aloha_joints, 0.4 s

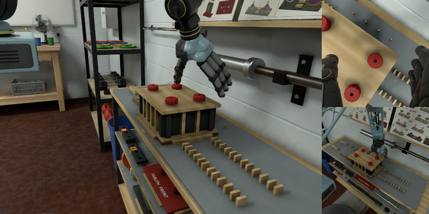R joints 44 35 28 125 39 6 1, 673 -153 202, 40 19 -89, 44 -90 0, 152, tips 0 -93 176, 30 91 178, 0 90 178, -30 91 178. Torso joints 585. Camera 180 -799 389, 44 83 -33, 89 -47 1
[0.777, 0.614, 0.486, 2.178, 0.689, 0.102, 0.020, 1.00, 0.000, -0.093, 0.176, 0.030, 0.091, 0.178, 0.000, 0.090, 0.178, -0.030, 0.091, 0.178, 0.585]

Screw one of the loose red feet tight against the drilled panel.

[0.745, 0.615, 0.420, 2.111, 0.527, 0.298, -0.096, 0.90, 0.000, -0.081, 0.176, 0.030, 0.078, 0.178, 0.000, 0.077, 0.178, -0.030, 0.078, 0.178, 0.585]
